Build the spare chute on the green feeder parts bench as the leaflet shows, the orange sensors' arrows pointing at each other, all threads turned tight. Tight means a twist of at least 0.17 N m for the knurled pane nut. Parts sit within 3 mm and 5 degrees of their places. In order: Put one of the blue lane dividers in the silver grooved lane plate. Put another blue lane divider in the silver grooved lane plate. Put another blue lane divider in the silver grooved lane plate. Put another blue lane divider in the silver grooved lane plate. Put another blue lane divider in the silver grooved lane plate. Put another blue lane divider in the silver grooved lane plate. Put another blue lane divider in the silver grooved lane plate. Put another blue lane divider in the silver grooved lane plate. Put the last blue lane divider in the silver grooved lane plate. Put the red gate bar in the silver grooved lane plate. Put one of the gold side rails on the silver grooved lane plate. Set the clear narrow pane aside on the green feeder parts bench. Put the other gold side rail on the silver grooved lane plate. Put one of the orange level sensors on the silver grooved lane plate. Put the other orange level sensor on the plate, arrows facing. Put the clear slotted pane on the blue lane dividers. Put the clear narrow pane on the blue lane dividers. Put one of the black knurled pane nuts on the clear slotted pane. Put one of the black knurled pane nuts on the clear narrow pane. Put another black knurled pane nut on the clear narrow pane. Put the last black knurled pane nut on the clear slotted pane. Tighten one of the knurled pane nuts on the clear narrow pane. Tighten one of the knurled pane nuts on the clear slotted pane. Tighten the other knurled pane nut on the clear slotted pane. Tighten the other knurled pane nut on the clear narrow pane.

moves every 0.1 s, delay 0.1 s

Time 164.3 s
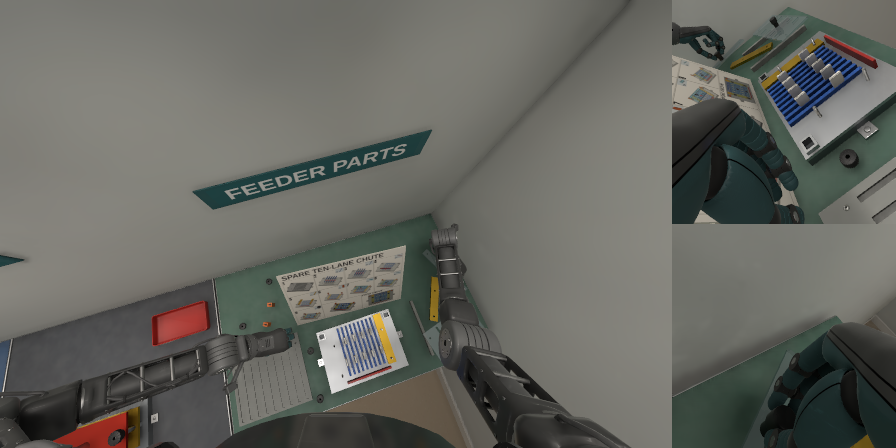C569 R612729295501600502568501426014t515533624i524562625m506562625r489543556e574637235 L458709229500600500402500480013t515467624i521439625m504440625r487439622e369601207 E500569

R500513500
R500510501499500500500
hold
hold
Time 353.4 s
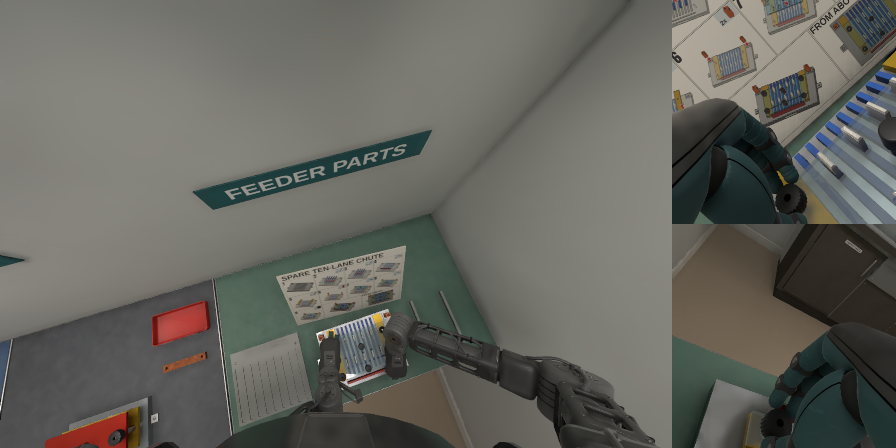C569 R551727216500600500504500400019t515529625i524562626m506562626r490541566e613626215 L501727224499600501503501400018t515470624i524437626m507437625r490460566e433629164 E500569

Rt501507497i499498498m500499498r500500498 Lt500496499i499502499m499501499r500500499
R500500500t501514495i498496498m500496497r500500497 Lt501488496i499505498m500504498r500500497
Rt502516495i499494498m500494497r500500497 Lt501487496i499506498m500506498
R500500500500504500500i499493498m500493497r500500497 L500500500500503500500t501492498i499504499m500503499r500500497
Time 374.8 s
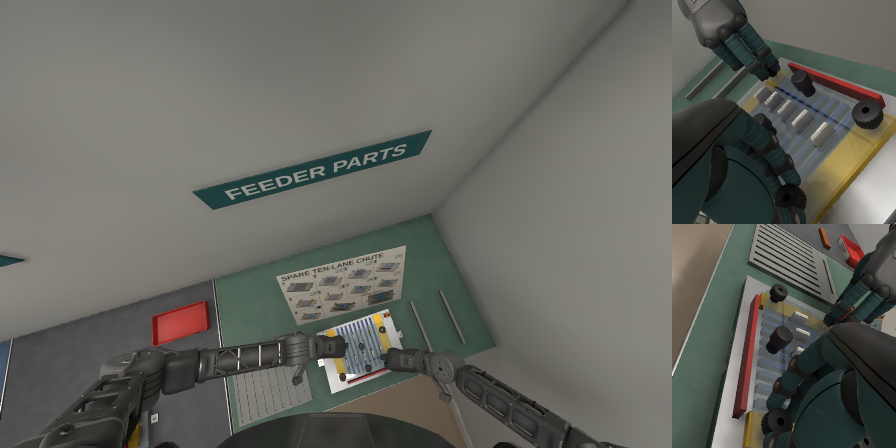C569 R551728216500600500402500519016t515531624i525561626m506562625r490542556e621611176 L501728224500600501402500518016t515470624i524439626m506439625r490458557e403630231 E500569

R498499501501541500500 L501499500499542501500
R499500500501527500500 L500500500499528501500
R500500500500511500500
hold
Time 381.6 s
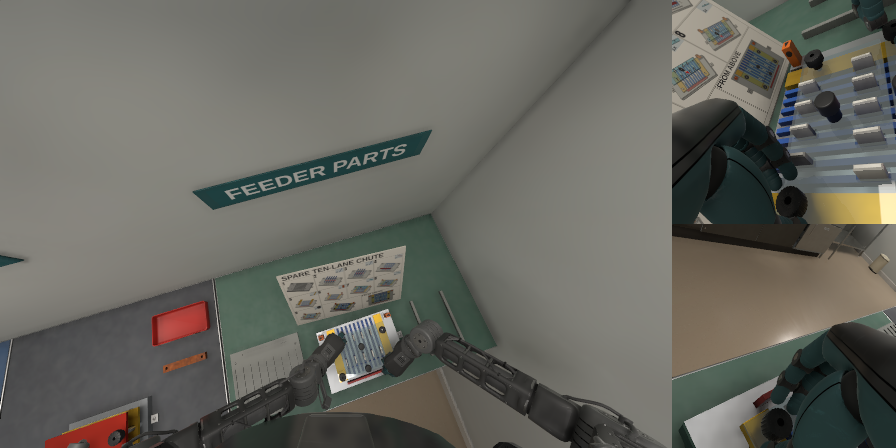C569 R551728216499600501450500413032t515524624i524570625m506570625r490540566e618622201 L501728224500600499449499414031t515476624i524430626m506431625r490460566e416632175 E500569

R499500500499443499500 L500500500501442500500
R500500501499462499500 L500499500502460501500
R499500501500484499500 L501499500501482501500
hold
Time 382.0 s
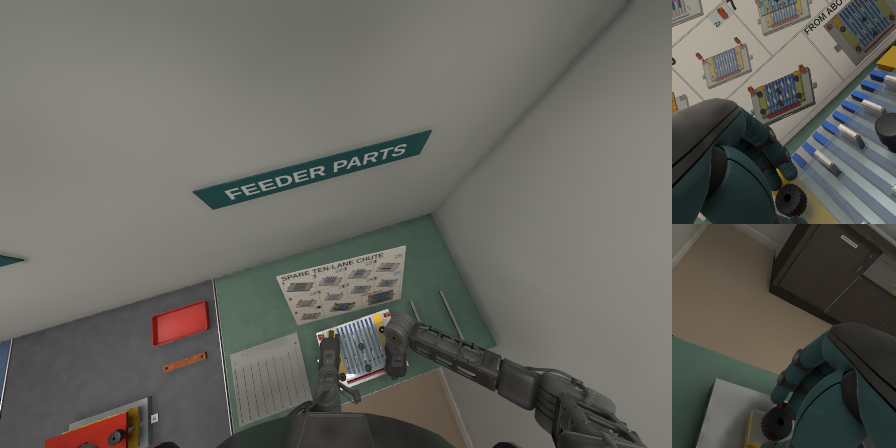C569 R551728216500600500503500400032t515524624i524570625m506570625r490540566e611627209 L501728224500600500503500400031t515476624i524430626m507431625r490460566e434629163 E500569

hold
hold
hold
R500500499
hold
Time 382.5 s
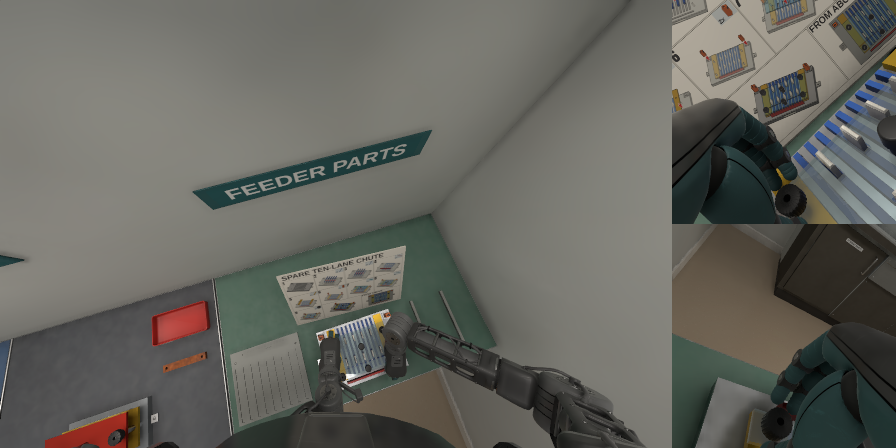C569 R551728216500600500503500400032t515524624i524570625m506570625r490540566e611628209 L501728224500600500504500400031t515476624i524430626m507431625r490460566e434629163 E500569

R500500499
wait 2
Rt500510500i500491500m500489500 Lt500490500i500512500m500511500
Rt500511500i500489500 Lt500496499i500503499m500502499
Rt500503500i500497500m500499500 Lt500498500i500505499m500503500
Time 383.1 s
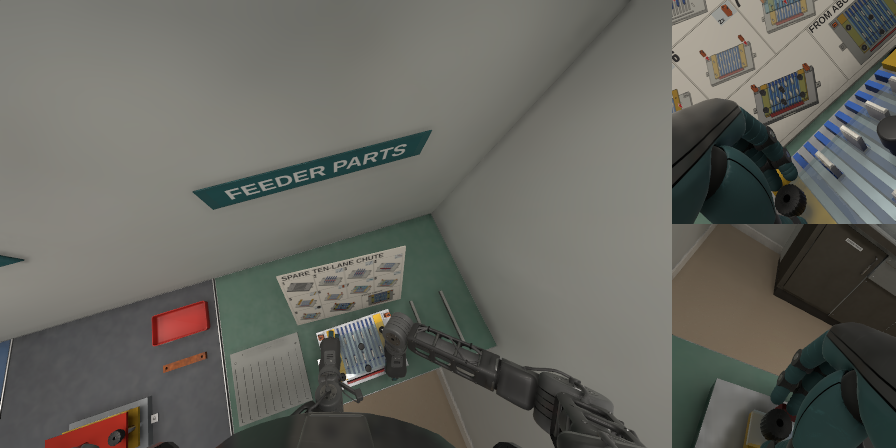C569 R551728216500600500503500400022t515528624i524565625m506564626r490540566e611628209 L501728224500600500504500400021t515472624i524436626m507436626r490460566e434629163 E500569

Rt501504498m500501498r500500499 Lt500498499i500503499m500502499
Rt501511496i499498498m500497497r500500497 Lt501491498i499507499m500506499r500500498
Rt501513496i499496498m500495498 Lt502485496i499509498m499508497r500500497
R500500499500510500500r500500497 L500500499500510500500t501488497i499507498m499506498
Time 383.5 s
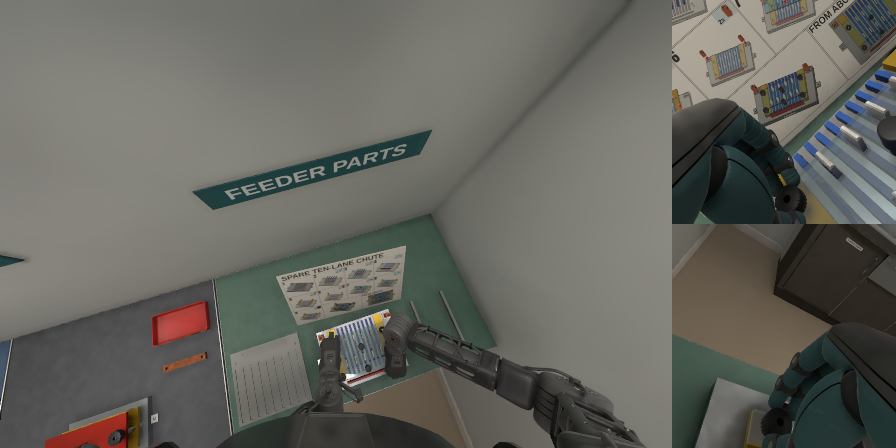C569 R551728216500600500503500400018t515530624i524564625m506563624r490540564e611628209 L501728224500600500504500400018t515471624i524438625m507438625r490460565e434629163 E500569

R500500498500529500500t501513497i499496499r500500497 L500500499500529500500r500500497
R501500499500545500500t502513496i499495499m500496498 L499500499500545501500r500500497e450506526
R500500499500552501500r500500497 L500500500500551500500t501488497
R500500499500552501500t503515496i499494499m500494498e517482466 L500500500499551500500t500487496i499507498m500505498r500499497
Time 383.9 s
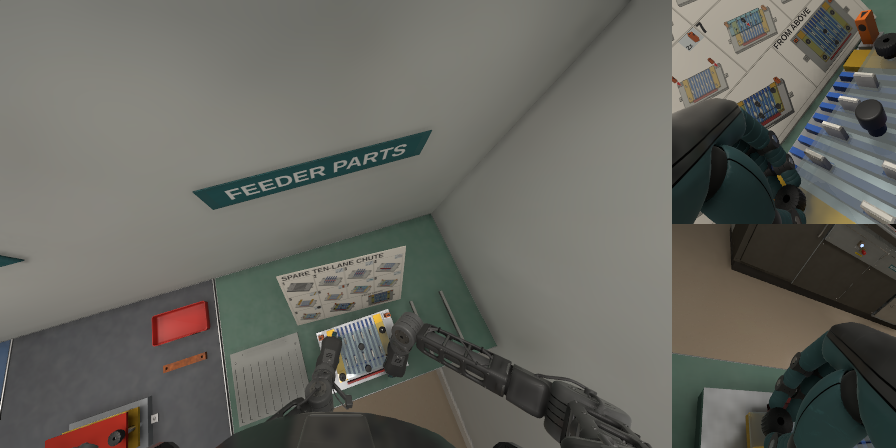C569 R551728216500600500459500409017t514531623i523563624m506562624r490540560e617623201 L501728224499600501459500409016t516470624i524439625m506438625r490459561e418631172 E500569

R500500499500550500500r500501497 L500500500499550500500t500485496i498508498m500506498
R500500499500548500500 L499500500499548500500t500484495r500499497e462503577
R500500499501547500500 L499500500499546500500e475499573
R500500499501545500500r500501499 L500500500499545500500r500499498e486497572
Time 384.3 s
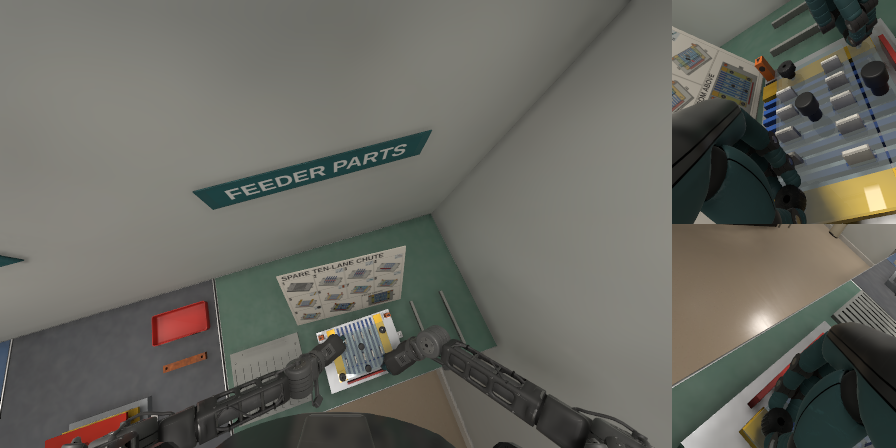C569 R551728216500600500410500457016t514531624i523563625m506562624r490541557e622616188 L501728224499600501410500457016t516470624i523439626m506439625r490458558e402633201 E500569

R499500499501544500500 L500500500499544500500e496495573
R499500499500544500500 L500500500499544501500e505494570
R498500500500546501500t504515495m500494498r499501499 L501500500499545501500e515492569
R498500500501547501500 L501500500498546500500
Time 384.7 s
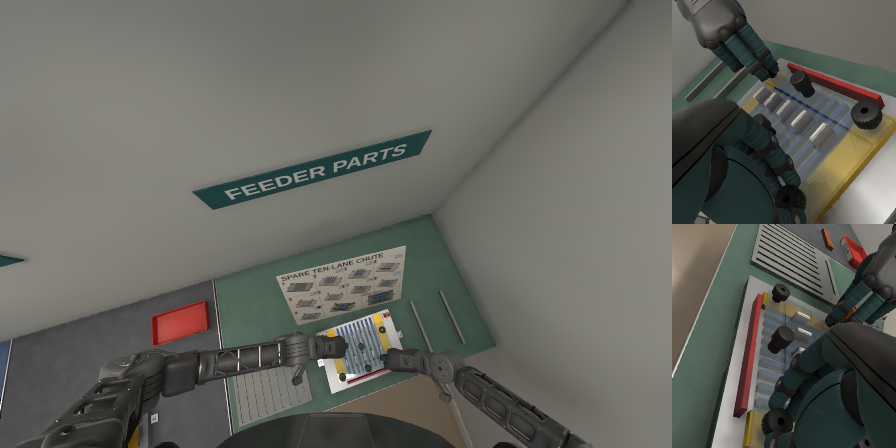C569 R551728216500600500402500518016t514531624i523563625m506562624r490542556e619611174 L501728223499600501402499519016t516470624i523439626m506439625r490457556e403631229 E500569

R498500500501542500500 L501500501498542500500e530488562
R499500499501526500500 L500500501499526501500t499484495i499508497
hold
hold
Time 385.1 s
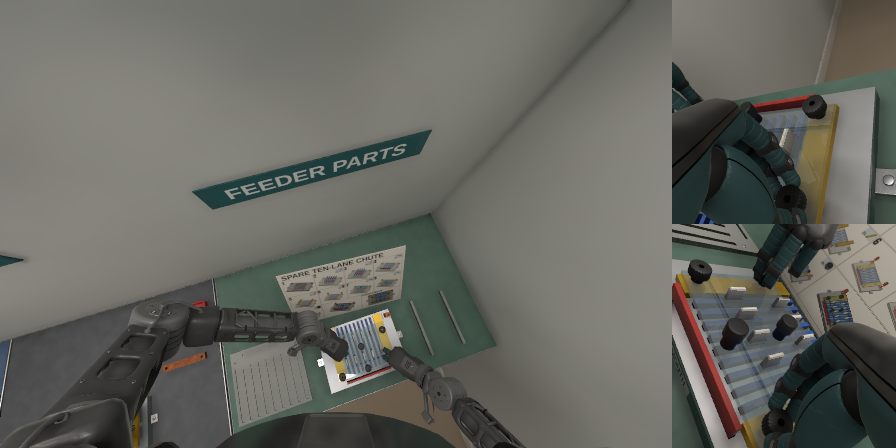C569 R551728216499600501421499561016t514531624i523562625m506562624r489543556e608610159 L501728223500600500421500561016t516470624i524439625m506439625r490457556e411627245 E500569

hold
R499500500500497500500t503510498i500497499m500496499 L501500501500497500500t499490497i499505498m500504498
R499500500500492500500t501502500i500499500m500499500 L501500501500492500500t500498500i500501500m500501500
R498500501500478500500t500499500i500502500m500501500e524503529 L500500500500478500500t500502500i500499500m500498500
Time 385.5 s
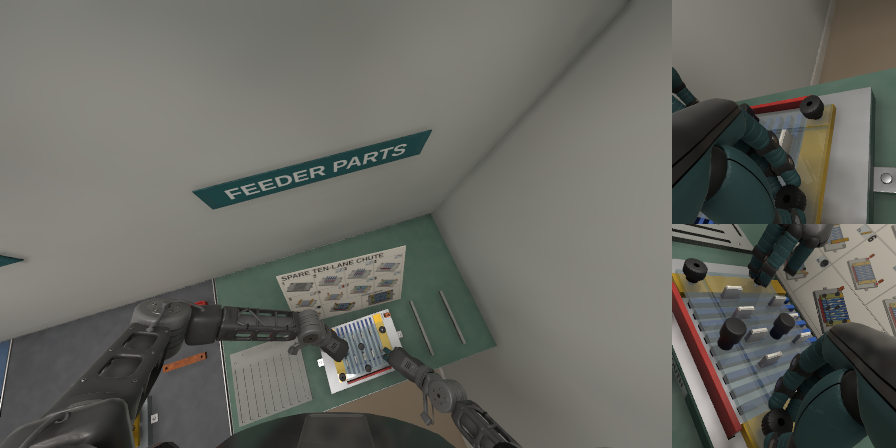C569 R551728216499600501420499559017t515530624i524562625m506562625r489543556e610610161 L501728223499600500419500559016t515470624i524439625m506439625r490457556e410628244 E500569

R498500500500465500500t500497500i500504500m500504500 L501500500500465500500t500503500i500497500m500496500
R500500500500458500500t500496499i500505500m500505500 L500500499501458499500t500505500i500492500m500493500r500500501
R502500501500457499500 L499500499501457500500t500505500m500494500r500501505e483510423
R502500500499457500500t500499500m500503500r500500501 L498500498501457500500i500495500r500501505e492506426
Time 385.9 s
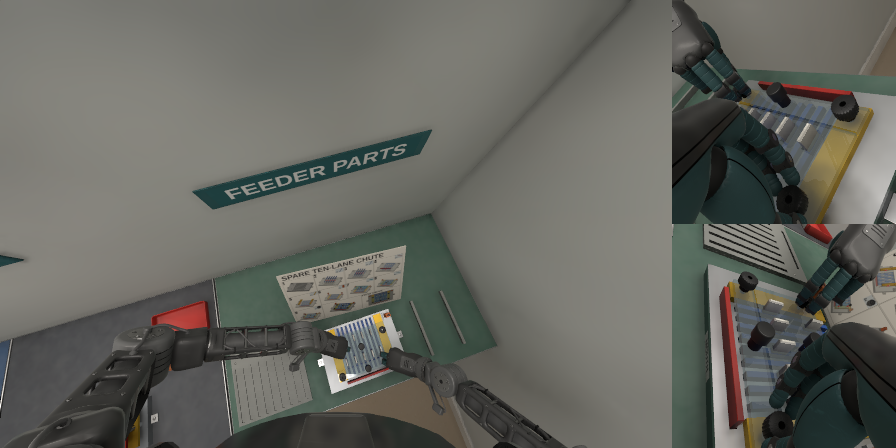C569 R551728216499600501401499514026t515526624i524567625m506566625r489543556e622612180 L502727224500600500401500514027t515475624i524433625m506433625r490458557e401632220 E500569

R500500500499457500500t500499500i500502500m500502500r500498505 L499500500501457500500t500501500r500501505e502504429
R501500501499457500500m500502500r501497506 L500500500501457499500t500499500m501499500r500501505e511502429
R500500501500456500500t500499500r501498507 L500501499501456500500e520500432
R500500501500454500500r500499505 L501500499501454500500r500501503e533497426
